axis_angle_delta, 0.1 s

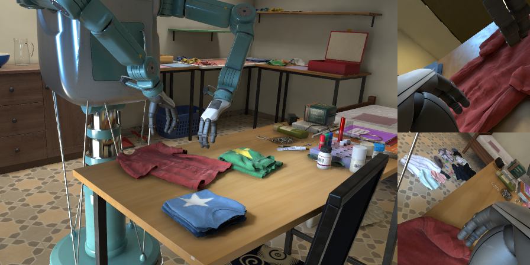R 319 39 105, 1 -9 -100, -9 99 -9, 45, tips 15 17 124, 21 77 125, 4 77 125. L 429 148 75, 1 -2 -100, -37 93 -2, 45, tips 15 -17 124, 21 -77 125, 4 -77 125. Base. Camera 1267 -648 440, -71 64 -28, 66 75 4

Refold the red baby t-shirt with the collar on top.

right position: -0.7 2.8 -0.5; rotation: -0.24 -0.02 0.97 6.7; gripper: 4.5; thumb: 0.0 0.0 0.0; index: 0.0 0.0 0.0; middle: 0.0 0.0 0.0
left position: 0.8 -0.4 -1.3; rotation: 0.15 0.09 -0.98 4.1; gripper: 4.5; thumb: 0.0 0.0 0.0; index: 0.0 0.0 0.0; middle: 0.0 0.0 0.0
base: 0.0 0.0 0.0
